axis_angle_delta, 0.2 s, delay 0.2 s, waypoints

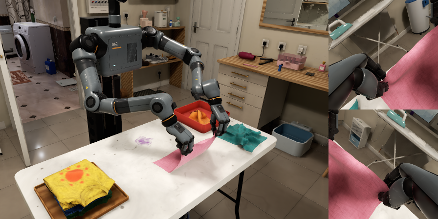R 689 -159 138, -3 10 -99, 99 12 -1, 0, tips 17 43 122, 24 56 124, 6 50 122, -14 43 57. L 705 60 137, -5 -10 -99, -97 24 2, 0, tips 17 -43 121, 24 -57 124, 6 -53 123, -14 -43 56. Base. Camera 1191 -862 735, -60 68 -43, 74 67 4

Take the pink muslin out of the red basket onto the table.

right position: -2.2 -0.2 -0.7; rotation: -0.19 -0.75 -0.63 5.5; gripper: 0.1; thumb: 0.2 1.2 -0.5; index: -0.1 -0.7 -0.3; middle: 0.0 -0.3 -0.2; ring: 0.0 0.0 0.0
left position: -2.2 -0.2 -0.6; rotation: 0.15 -0.80 0.58 5.3; thumb: 0.1 -1.1 -0.4; index: -0.1 0.8 -0.3; middle: 0.0 0.3 -0.3; ring: 0.0 0.1 0.1
base: 0.0 0.0 0.0
